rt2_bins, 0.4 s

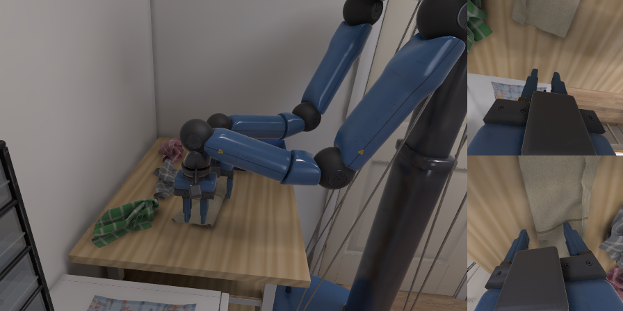R 497 -4 43, 0 0 -100, 99 -15 0, 72. L 542 194 93, 0 0 -100, -99 10 0, 30. Base. Camera 480 828 583, -3 -90 -44, -100 0 6

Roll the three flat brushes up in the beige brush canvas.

0 130 128 114 128 128 121 60 128 128 128 128 128 128 173 128 128 128
